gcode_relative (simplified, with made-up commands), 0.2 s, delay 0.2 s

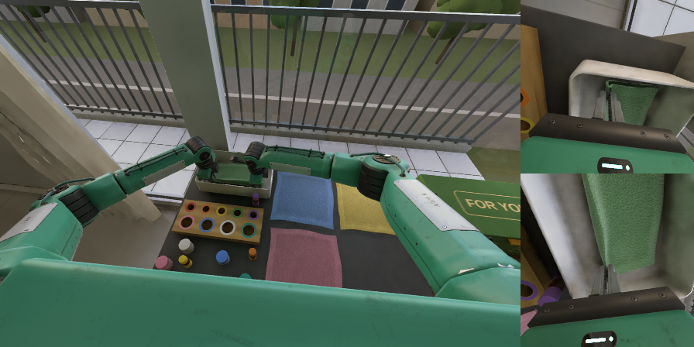R 607 60 38, 14 -1 -99, 99 -4 14, 4. L 615 262 35, 12 -2 -99, 99 -4 12, 6. Base. Head 5 52. Camera 131 8 722, 61 5 -79, 9 -100 0

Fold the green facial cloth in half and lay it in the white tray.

T1 G91 G1 X0.0 Y0.0 Z0.0 A0.0 B0.0 C0.0 S2.2
T2 G91 G1 X0.0 Y0.0 Z0.0 A0.0 B0.0 C0.0 S7.4
